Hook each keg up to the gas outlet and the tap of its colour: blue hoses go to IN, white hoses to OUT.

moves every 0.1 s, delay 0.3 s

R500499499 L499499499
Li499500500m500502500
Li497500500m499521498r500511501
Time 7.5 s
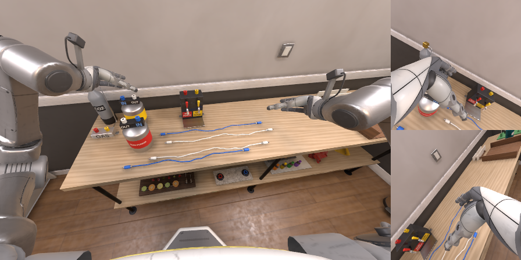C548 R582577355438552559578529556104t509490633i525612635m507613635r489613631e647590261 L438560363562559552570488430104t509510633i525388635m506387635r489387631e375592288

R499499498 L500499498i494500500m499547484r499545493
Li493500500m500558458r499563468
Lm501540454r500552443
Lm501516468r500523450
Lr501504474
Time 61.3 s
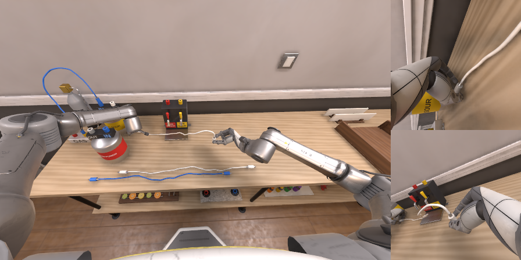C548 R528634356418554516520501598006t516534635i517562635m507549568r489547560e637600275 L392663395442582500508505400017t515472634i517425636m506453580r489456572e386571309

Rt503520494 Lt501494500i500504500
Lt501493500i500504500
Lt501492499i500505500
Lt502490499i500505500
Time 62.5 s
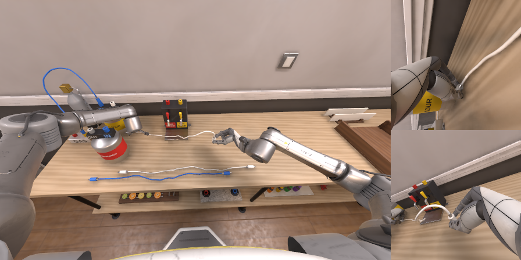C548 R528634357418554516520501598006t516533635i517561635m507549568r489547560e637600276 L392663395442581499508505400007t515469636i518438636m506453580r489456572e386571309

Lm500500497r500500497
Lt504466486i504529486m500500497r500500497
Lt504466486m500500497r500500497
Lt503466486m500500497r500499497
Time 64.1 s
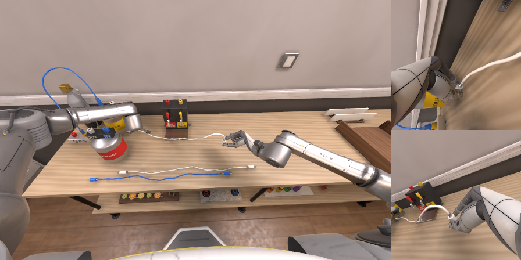C548 R542633351418555517520500598006t516533635i517561636m507549568r489547560e645591267 L399654390446584501511509401005t516466635i518439636m507451567r489453560e383566307

R516488498t503520494 L508469487509491487500t499459481i506537478m500500501
R510487500t503520494 L505472489510491486500t500456478i507540475
R506486502t503520494 L502474490510491486500t499456478
R503486503t503520494 L500475491510491487500t499456479
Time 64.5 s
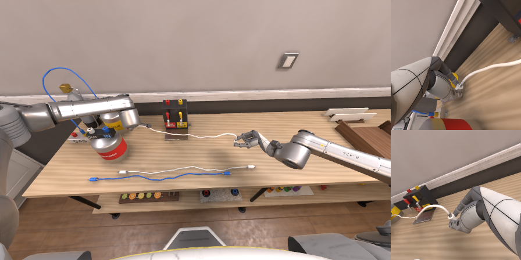C548 R554629349418555517520500598006t516533635i517561636m507549568r489547560e652577261 L407639384459591507523518404005t516466635i518439636m507451567r489453560e376559302

R502486503t503520494 L499476492510491487500t498460482i506537479
R500485504t503520494 L497478493510491486500t497461482i506536480
R497484506t503520494 L494478494510491486500t496465485i505533483m500500499
R494484507t502520494 L492479495510492487500t493472489i504525488
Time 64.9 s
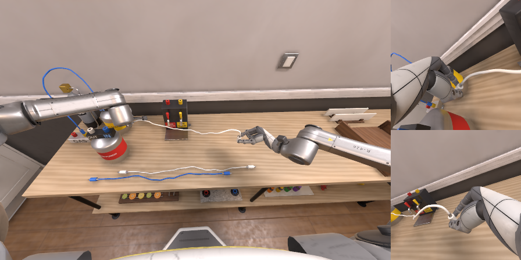C548 R557623350418555517520500598006t516533635i517561636m507549568r489547560e654568262 L409628381477596518540526412004t516466635i518439636m507451568r489453560e369555296

R491484509t502520494 L490480497510492487500t494477492i503521491
R489483510t502520494 L488481497509491486500t494476492
R489483510t502520494e495497516 L488481497510491486500t495476492
R489483510t502520494e495497516 L488481497510491487500t495475492
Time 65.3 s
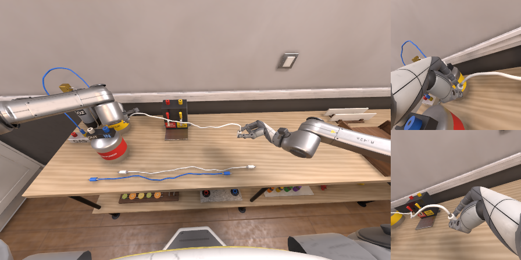C548 R556617353418555517520500598006t516533635i517561636m507549568r489547560e653564265 L407619380493595531556529423005t516466635i518439635m507451567r489453560e364552288

R488483511t502520494e494499517 L488481498510491487500t495475492m500500501
R487483513t502520494e493499519 L487482498510491486500t495475492
R485484515t502520494 L486483499510491486500t495475491
R483484517t502520494 L485484500511492487500t495475491
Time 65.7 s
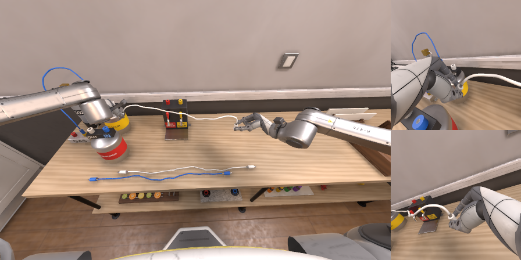C548 R551609358418555517520500598006t516533635i517561636m507549568r489547560e652562271 L402611379507589544572526436006t516467635i518439635m507451567r489453560e359550280

R481484519t502520494 L483484500511492487500t495475491
R480484521t502520494 L482485501510491487500t495475492r500500501
R479484521t502520494 L482484502510491487500t495475492
R478485522t502520494 L482485502510491487500t495475492
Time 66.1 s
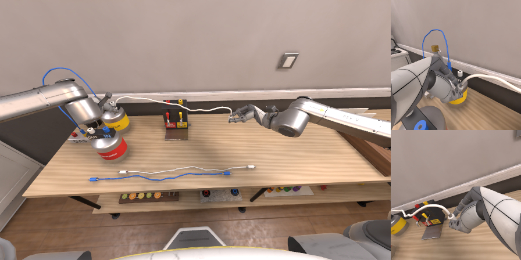C548 R544603366418555517520500598006t516533635i517561636m507549568r489547560e649562279 L396603380518578560584519450005t516467635i518439635m507451568r489453560e355549273

R478485524t502520494 L482486502510492488500t495475492
R477486525t502523492i504478490m500499500 L482487502509493489500t495475491
R475488527t503527490i505475488 L482488504507494491500t495475491
R473491530t503530488i504471485 L482491506504496494500t495475491
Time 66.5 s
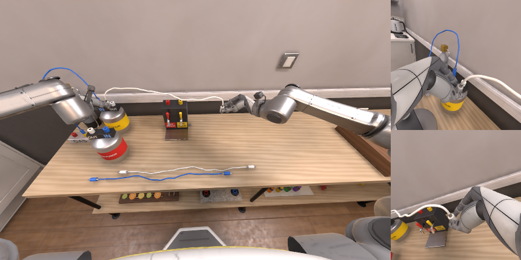C548 R534596376418555516520500598006t516533635i517561635m507549568r489547560e642565290 L389597382523564573593508464005t516467635i518439635m507451568r489453560e353548267

R471493533t504534486i504468483 L482493507502498497500t495475492
R470495535t505538483i507465480 L482495507t495475492
R469498535t505541481i507462477 L484498507t495475492
R468504532t505541480 L486502508t495475492
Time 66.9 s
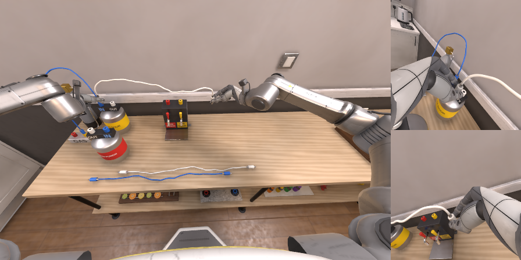C548 R523592389418555516520500598005t516534635i518561635m507548568r489547560e632568304 L381592385524555580596500471005t516467635i518439635m507451568r489453560e352547263

R469510529t505541480 L490507508t495475491
R469516526t505540481i508462477 L494513507t495475491
R472519521t505540481 L498516507t495475492
R477518516t505540481 L499515505t495476492
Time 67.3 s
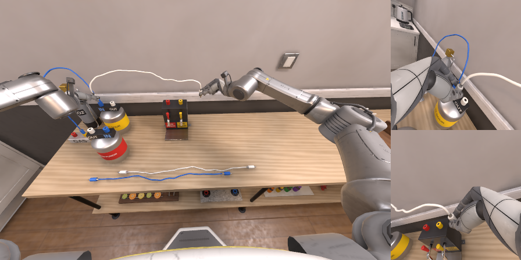C548 R509593404418555516519500598004t516534635i518561635m507548567r489547560e617571317 L374593389524555580596500472005t516467635i518439635m507451568r489453560e352547263

R485513510t505540481 L501510503t495475492
R492508505t505540481 L502505501t495475492
R498503502t505537483i508464479 L501501499t495475492
Rt504530488i506471485m500501499r500500499 Lt495475491
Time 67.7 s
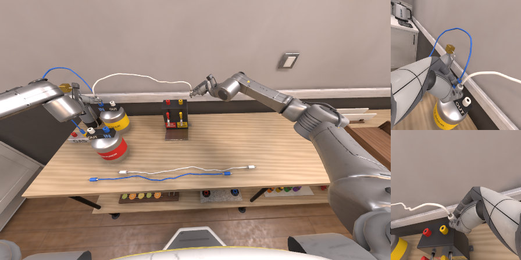C548 R497601412418555516519501598004t516534635i517561635m507548567r489547560e603575324 L372600392524555580596500472005t516467635i518439635m507451568r489453560e353551265

R501499498t502522493i504479491 L501499499t495475491
Rt502520494i503481492 Lt495475491
Rt502520494 Lt495476492
Rt502521493m500500501 Lt495476492
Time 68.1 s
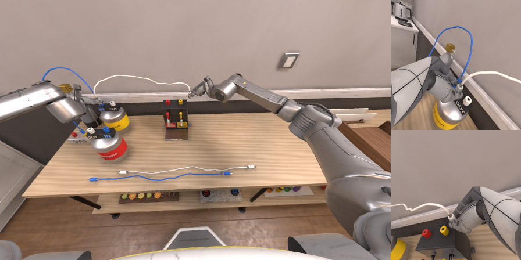C548 R495602414418555517520500598005t516534635i517561635m507549567r489547560e599577325 L372601392524555580596500472005t516467635i518439635m507451568r489453560e353553266

Rt503521493r500500501 Lt495475492
R502498498t502521493 L503497498t495475492
R503498498t502521493 Lt495475492
Rt502521493 L502498499t495475492
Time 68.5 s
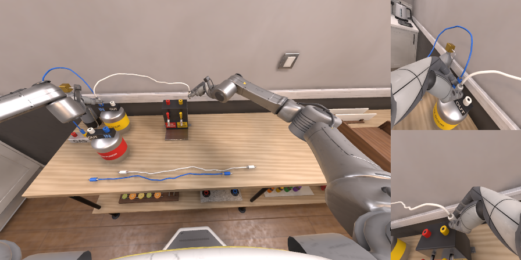C548 R495602414418555517520500598006t516533635i517561635m507549567r489547559e599577325 L372601392524555580596500472005t516467635i518439635m507451568r489453560e353553266

Rt502521493 Lt495475491
Rt502521493 Lt495475491
Rt502521493 Lt495475491
Rt502521493 Lt495476492
R500499498t502521493 L502498499t495476492
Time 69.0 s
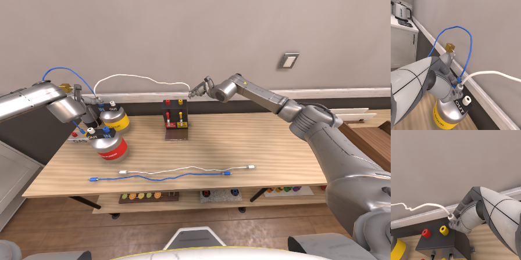C548 R496602414418555517520500598006t516533635i517561635m507549567r489547560e600577325 L373601392524555580596500472005t516467635i518439635m507451568r489453560e353553266

R496499499t502521493 L504498503t495475492
R491499499500500501500t502521493 L506499508t495475492
R483500499500500502500t502521494 L509500514t495475492
R478501500501500503500t502521494 L511500519t495475492
R477501499t502521493 L512501519499500500500t495475491
R481502499t502521493 L511502517t495475491
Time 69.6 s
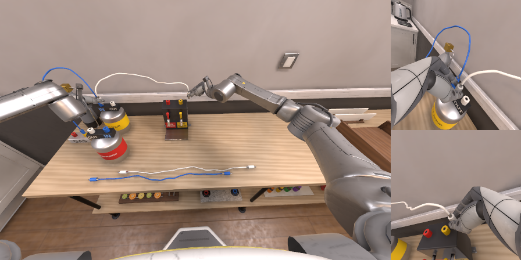C548 R493602414418554517520500598006t516533635i517561635m507549567r489547560e598577326 L374601394524555580596500472005t516467635i518439635m507451568r489453560e354554268

R487502498500501501500t502521493 L508501511t495475491
R493503498t502521493 L505502505t495476492
R498502498t502521493 L503501501t495476492
R500501498t502521493 L502500500t495476492
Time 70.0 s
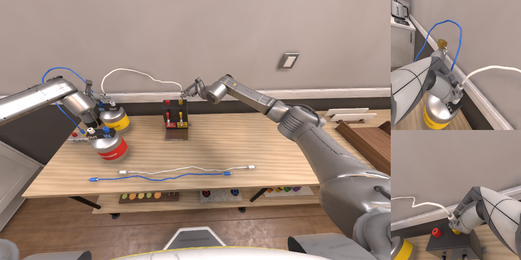C548 R484603414416552517520500598006t516533635i517561635m507549567r489547560e591579327 L378602402524556580596499471005t516467635i518439635m507451568r489453560e358557276

Rt502521493 L501499499t495475492
Rt502521493 L501499499t495475492
Rt502521494 Lt495475492
Rt502521494 Lt495475492
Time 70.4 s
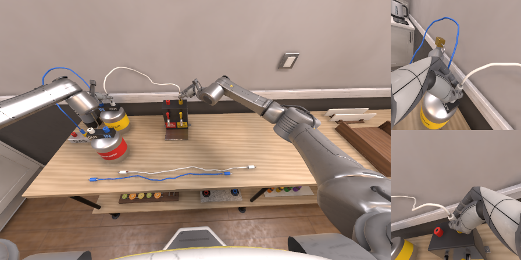C548 R481605414416551517521500598006t516533635i517561635m507549567r489547560e589581328 L379603404524555580596499472005t516467635i518439635m507451568r489453560e359559278

Rt502521493 L501498498500500501500t495475491
R501500499500500499500t502521493 L501499498499500502500t495475491
R501502499500500498500t502521493 L501501499499500502500t495475491
R501503498t502521493 L502503499499500501500t495476492
R501504498500500499500t502521493 L502504499t495476492
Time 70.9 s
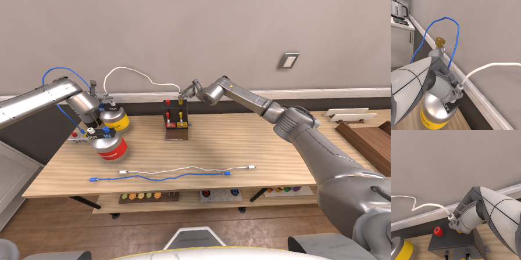C548 R481605414416551517521500598006t516533635i517561635m507549567r489547560e589581328 L379603404523556580596500472005t516467635i518439635m507451568r489453560e359559278

R501505498t502521493 L501503499t495476492
R501505499t502521493 L501504499t495473491i504523490
Rt502525492i504477490m500499500 Lt495469488i505527487e502499504
Rt503529489i505474487 Lt495466486i505531484
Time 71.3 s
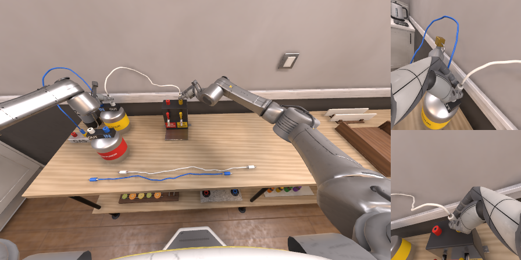C548 R481606414417553517521500598006t516533635i517561635m507549567r489547560e588581328 L379605404523557579596501471005t516467635i518439635m507451568r489453560e359559279

Rt504533487i506470484 Lt496462484i506534482
Rt504536485i505467482 Lt497459481i506537478
Rt505540482i507464479 Lt497456479i506540476
Rt506541481i508463478 Lt497456479
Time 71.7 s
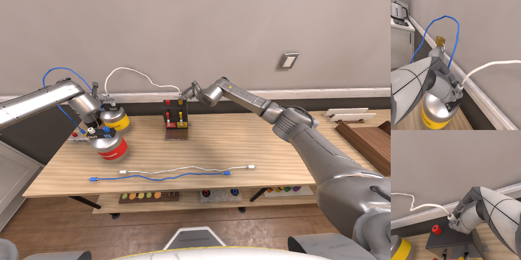C548 R481607414417553517520500598005t516533635i519560635m507548567r489547560e588581329 L379605405523557579596501471005t516466635i518439635m507451568r489453560e359559280

Rt505541481 Lt497456479
R501505499t505541481 L500504499t496456479i506540475
R501507499t505541481 L501506499t496457479
R500510500t505541481 L501509500t496456479
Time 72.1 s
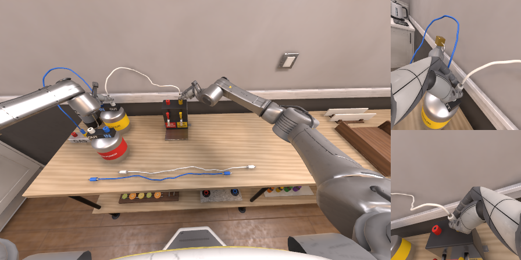C548 R481607415417553517520500598004t516534635i518560635m507548567r489547560e588581329 L379605405523557579596501471004t516466635i519439636m507451568r489453560e359559280

R500512501t505541481 L501512501t495457479
R500513501t505541481 L500515502t495457479
R500516501t505541481 L500515502t495457479
R499519502t506542480i508464479 L500518503t506456479i506538478
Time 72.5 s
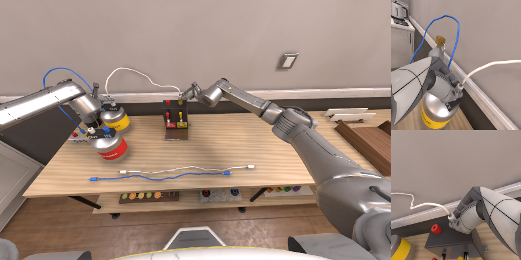C547 R481608415417553518520500598004t516534635i517560635m507548567r489547560e587582329 L379606405523557579596501471004t516466635i519439635m507451568r489453560e359559280

R498521503t505542480 L499521504t506456479
R498523504t505541480 L499522504t506456479
R497523504t505541480 L499523504t506456479
R497521504t505541480 Lt506457478i507539477
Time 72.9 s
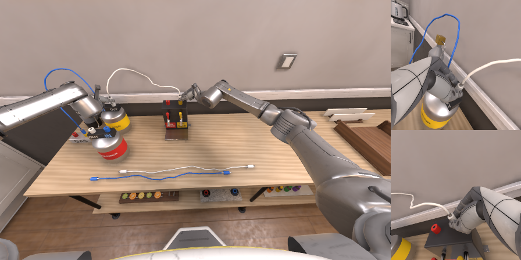C547 R480609416416551518520499598004t516534634i518561635m507548567r489547560e586583331 L378607407523556580596502471004t516465635i519438636m507451568r489453560e359561283

Rt505540480 L498520504t506457479
Rt505540481 Lt506458479
Rt505540481 Lt506458479
Rt505540481 Lt506458479
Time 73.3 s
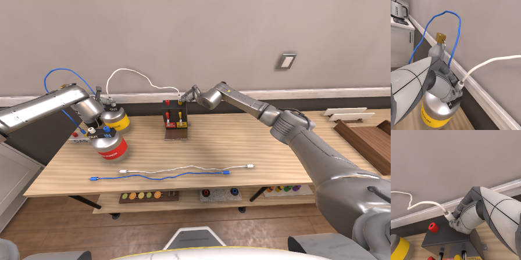C547 R481611416416552518520500598002t516536634i518559634m507548567r489547560e585584330 L378610407523556580596502472003t516463634i518437636m507451568r489453560e359562283

Rt505540481 L499513503t506458479
R496506502t505540481 L499508502t506458479
R497502501t505540481 L500502501t506458479
R498498500t505540481 L500498499t506458479
R499496499t503531487i505473486 L500496498t504467486i506532485
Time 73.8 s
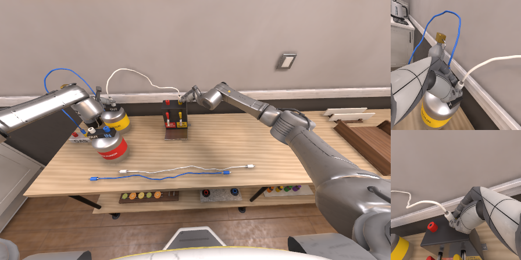C547 R481612416416552517520500598002t516536634i518559634m507548567r489547560e585584330 L378610407523556580596502471003t516463635i518437636m507451568r489453560e359562283

Rt501511497i502491497 L500495498t501488497i502511497
Rt500500499i500501500 Lt500500499i500499500
Rt500500499 L501496498t500500499
Rt500501500i499501500 Lt500500499i500499499
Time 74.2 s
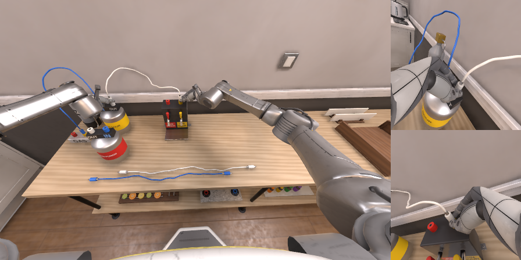C548 R482611414417554517520501598003t516535634i518559635m507548567r489547560e588583327 L379609405523557579596501471004t516464635i517437636m507451568r489453560e360560280

R499497498t500501500
Rt500499500i500502500 Lt500501500i500498500
Rt499496499i499507499m500499503r500499503 Lt499504500i499494500m500501503r500501503
Ri499510500m500499505r500497507 Lt499505500i499493500m500502505r500501506
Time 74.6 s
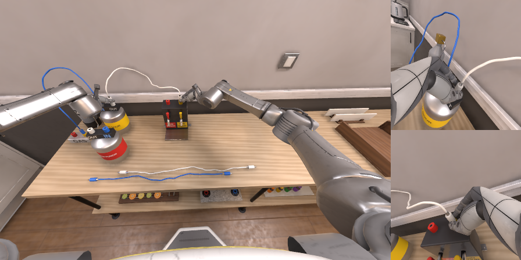C548 R482611414417553517521500598007t515532634i517561635m507548567r489547560e588583327 L379608404523557579596501472008t516467634i517435636m507451568r489453560e360560279

Rt500498500m500497506r500497507 Lt499503500i499496500m500501508r500501506
Rt500501501i500503501m499500507r500498507 Lm500500505r500501506
Lt500499500i500501500m500500503r500502504
Rt500499500i500502500m500501504r500500503 Lt500500499i500500499m500500502r500502504
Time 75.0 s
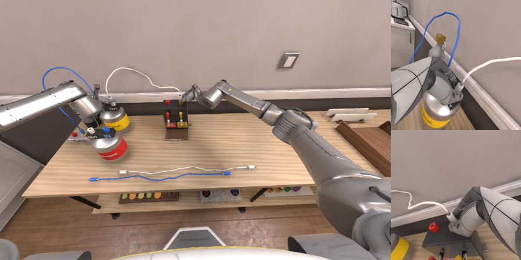C548 R482610414417553517521500598014t515528634i516570635m507547571r489545565e588583327 L380608404523557579596501472014t515471634i517428636m507453572r489454565e360560279

R502499498 L501499498t500501500i500498500m500500502
R503499498m500500502 L500499496i500498500m500500502
R506499497m500500502 L500498493500500501500m500500502
R509499496 L500497489m500500502
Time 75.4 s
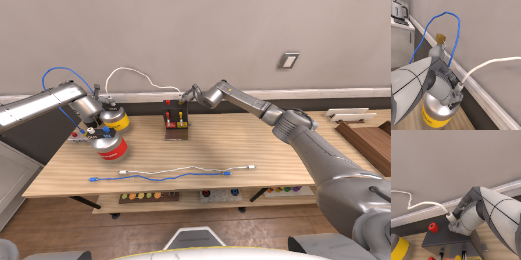C548 R482610414417553517521500598015t515529634i517573635m507547578r489543571e588583327 L380608404523557579596501472014t515471634i517428635m507453577r489457571e360560279

R514498494500499499500 L500497483499501502500m500500502
R518497492500499497500 L501497478497503504500
R523498488500500494500 L505497474495504506500
R528499485499499492500 L509496471494506508500
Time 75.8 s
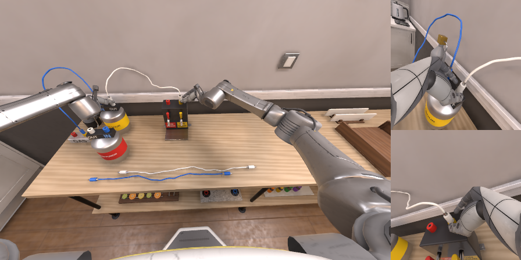C548 R485610413417554517521500598017t515528634i516574635m507547580r489544571e590583326 L379608401522558579596502471016t515472634i517426636m507453579r489457571e359559277

R531502482499498489500 L515496469493507510500
R533504479499498486500 L519496469491508512500
R534507476499498485500 L522496470490509513500
R534510474499498484500 L525496471490509513500
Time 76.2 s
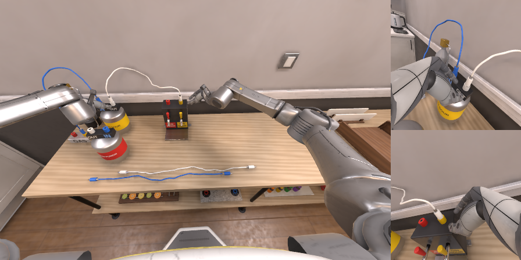C548 R496611408423562516520498598017t515528634i516574635m507547580r489544571e599580324 L381607389521566572593509464016t515472634i517426636m507453580r489457571e355554271

R533513473498498483500 L527497472490509513500
R532513473498498483500 L529499473490509513500
R532515473498498482500 L530500475490510513500
R532515472498498482500 L530502476489510513500
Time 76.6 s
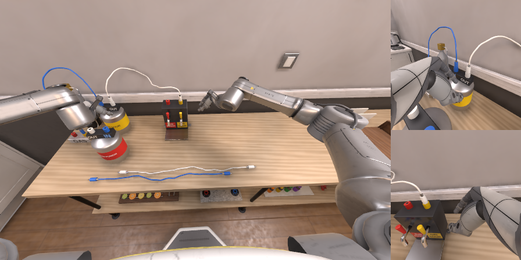C548 R510615398438577514517495598017t515528634i516574635m507547580r489544571e611573320 L391606376516578560585520451016t515472634i517426636m507453580r489457571e353548267

R531516471499498483500 L530505476489509513500
R531516471499498483500 L529509475490509513500
R530516471498498482500 L526512476490509513500
R529516471498499482500 L524516476490509513500
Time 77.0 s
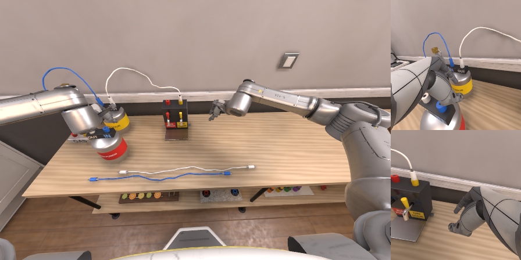C548 R525622387460591512513493599017t515528634i516574635m507547580r489544571e619567316 L403607365507589545572527436016t515472634i517426636m507453580r489457571e354546269

R528516470498499483500 L520519476490509513500
R529516469498498483500 L516523475490509513500e510507518
R528516469499498482500 L511525475490509513500e507509515
R527516469499498482500 L507526475490509513500e507511512
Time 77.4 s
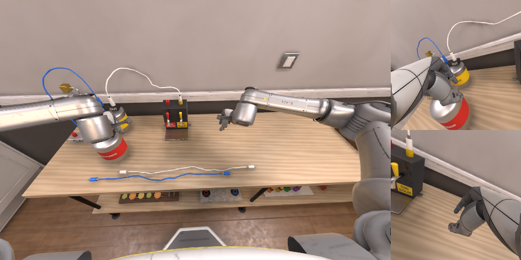C548 R539630375483598510509491599017t515528634i516574635m507547580r489544571e624563313 L413614354494595532557530423016t515472634i517426636m507453580r489457571e357548276

R526517468498498482500 L504528475490509513500
R526517467498499482500 L501528476490509513500
R525517466499499483500 L499529476490509513500
R524517465499498483500 L497530477490509513500
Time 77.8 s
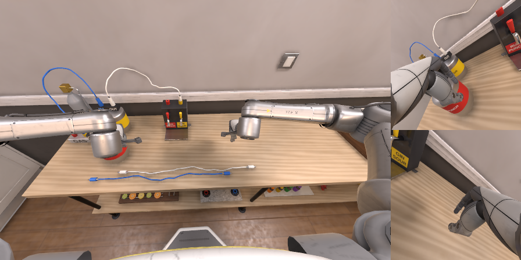C548 R552637362508599509504491600017t515528634i516574635m507547580r489544571e627562310 L416625343478596519540527412016t515472634i517426636m507453580r489457571e360552282

R523518465498498482500 L495530478490509513500
R521518466498499483500 L494529479491508513500
R517517469499499485500 L494528481492508512500
R513516473499499486500 L495526483492507511500
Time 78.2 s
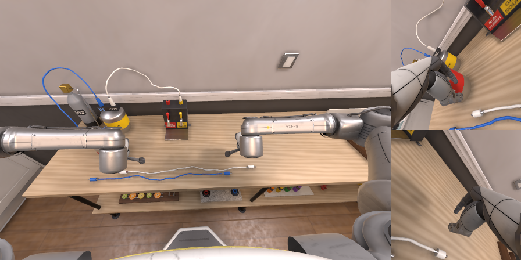C548 R564644347532594508499492600017t515528634i516574635m507547580r489544571e628564308 L415639333462592509522519404016t515472634i517426636m507453580r489457571e362558285

R510513479499499489500e487510509 L495520486493505509500
R506510485499500492500e486502512 L497515490495504506500e506505509
R504506491499500495500e488499511 L498509494497503504500e506499508
R502503495500500497500e491498508 L499504497e504499506
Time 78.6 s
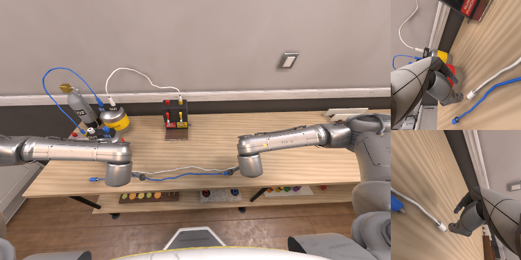C548 R572651335552585508496494600017t515528634i516574635m507547580r489544571e626570309 L412650325447585503509509401016t515472634i517426636m507453580r489457571e365565288

R501501497e495498505 L500501498e502499503
L500500499500500500500
hold
hold
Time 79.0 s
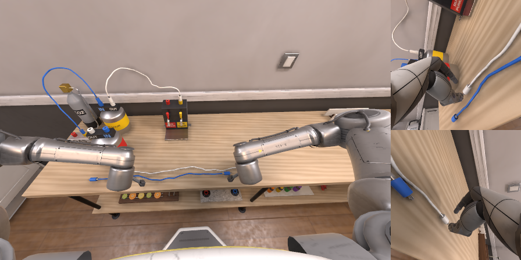C548 R574653332557582508495494600017t515528634i516574635m507547580r489544571e621570313 L411654323443582502505506400016t515472634i517426636m507453580r489457571e367566290

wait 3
R499500500 L499500499
hold
L500499499
hold
hold
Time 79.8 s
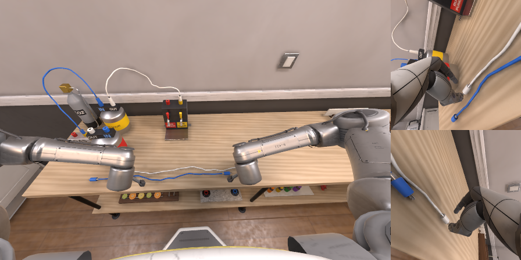C548 R573654332557582507495494600017t515528634i516574635m507547580r489544571e621570314 L410654323443582502505506400016t515472634i517426636m507453580r489457571e367566291

R502503499 L499504500t501497500i500504500e504497506
R503508500e497498503 L497508500t501492498i501507498r500500499e508495511
R505513501e493496507 L496512501t500498500i499501500r500499500e511493515
R506515501e492496507 L495516501t500497499i500503499r500499500e514494519
R504515500e492499506 L497515500t500489497i501512497m500500498r500500498e513496518
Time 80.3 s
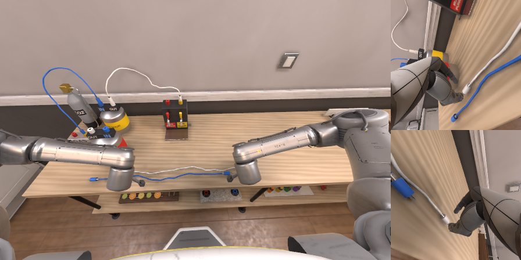C548 R574655332557582507495494600017t515528634i516574635m507547580r489544571e621570314 L410655323443582502505506400015t515471634i517427636m507453580r489457571e368565292

R501512499500499500500e492501506 L499512499t499500500i500501500m499500500r500501500e512499513
R500508499e493500505 L500508499t500492498i501507498m500500499r500500499e509500510
R500505499e494498505 L500506499t499506502i499493502m500500501r500500501e506501507
R500503499 Lt499506502m500500501r500500501
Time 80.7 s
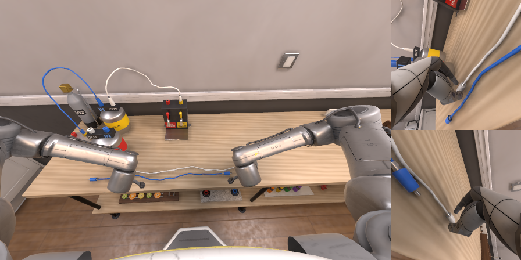C548 R575661333557582508495494600017t515528634i516574635m507547580r489544571e617569317 L408661324443582502504506400005t516465633i517434634m507453579r489456571e373563298

Rt500501500i500499500 Lt500501500i500499500
Rt501504500i500495500 L499503499t501488497i502514496m500500498r500500498
Lt502478492i504524491m500500496r500500497
Ri500495500 Lt502474490i504524490r500500497
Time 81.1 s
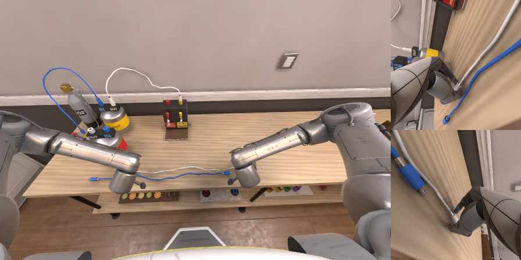C548 R575663333557582508494494600016t515528634i516574635m507547580r489544571e615569319 L408663325442582503504506400007t516465633i516430635m507453580r489457571e375562302

Rt501504500i500495500 Lt503475490i504522491m500500497r500500497
Ri500495500 Lt502475490m500500497r500500497
Rt501505500i501495500 Lt502476491m500500497r500500497
Ri501495500 Lt502476491m500500497r500499497
